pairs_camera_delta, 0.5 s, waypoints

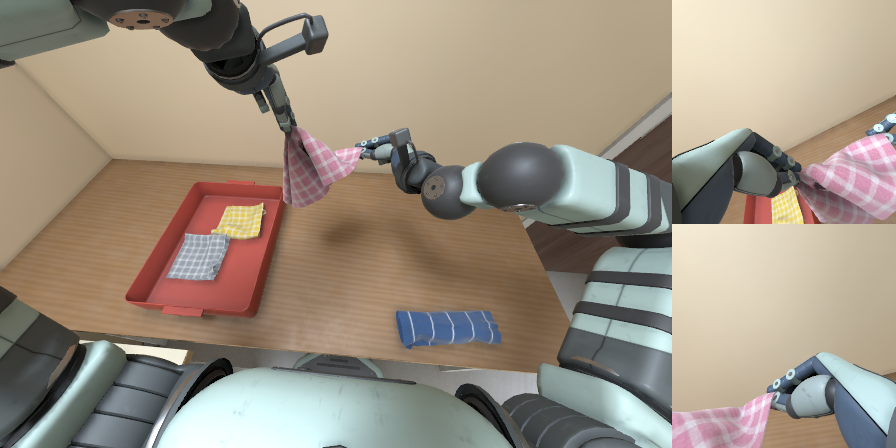R 49 -141 434, -80 -13 59, 48 -73 50, 0, tips 14 34 105, 21 41 105, 5 37 105, -8 36 46. L -79 -162 363, 23 52 83, 22 80 -56, 0, tips 11 -33 105, 21 -39 105, 4 -42 105, -8 -36 47. Base. Head 5 55. Camera 638, 0 -57 -82

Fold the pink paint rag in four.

R: position x=+16 y=-13 z=-40 rotation rx=-8.6 ry=+12.6 rz=-15.0 grip=+1 thumb thumb_x=+1 thumb_y=+22 thumb_z=-10 index index_x=-5 index_y=-12 index_z=-5 middle middle_x=-1 middle_y=-9 middle_z=-5 ring ring_x=+0 ring_y=-1 ring_z=+1 | L: position x=+0 y=+2 z=+5 rotation rx=+0.1 ry=+11.3 rz=+7.7 thumb thumb_x=+4 thumb_y=-22 thumb_z=-10 index index_x=-4 index_y=+10 index_z=-4 middle middle_x=+1 middle_y=+7 middle_z=-3 ring ring_x=+0 ring_y=+1 ring_z=+1 | base forward=+0 left=+0 turn_left=-0.1
